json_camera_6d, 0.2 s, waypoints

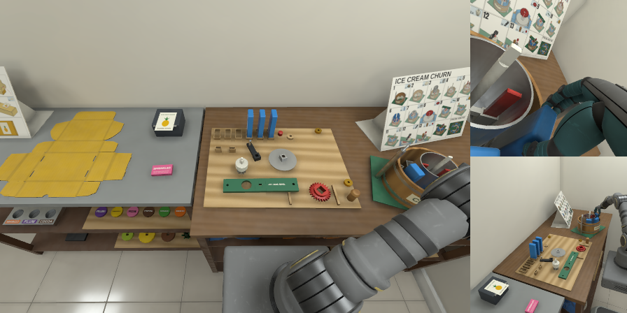R 715 75 640, 9 55 83, 75 -59 31, 43, tips 13 12 104, 20 68 105, 6 68 105. Base. Head 0 52. Camera 1542, 0 -61 -79
{"arm": {"position": [0.715, 0.075, 0.640], "rotation": [-0.659, -0.594, 0.462, 0.747, -0.591, 0.305], "gripper": 0.043, "thumb": [0.013, 0.012, 0.104], "index": [0.020, 0.068, 0.105], "middle": [0.006, 0.068, 0.105]}, "base": [0.000, 0.000, 0.000], "head": [-0.001, 0.909]}

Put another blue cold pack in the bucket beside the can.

{"arm": {"position": [0.715, 0.080, 0.645], "rotation": [-0.659, -0.594, 0.461, 0.746, -0.591, 0.305], "gripper": 0.028, "thumb": [0.016, 0.035, 0.099], "index": [0.018, 0.056, 0.103], "middle": [0.006, 0.058, 0.103]}, "base": [0.000, 0.000, 0.000], "head": [-0.003, 0.908]}
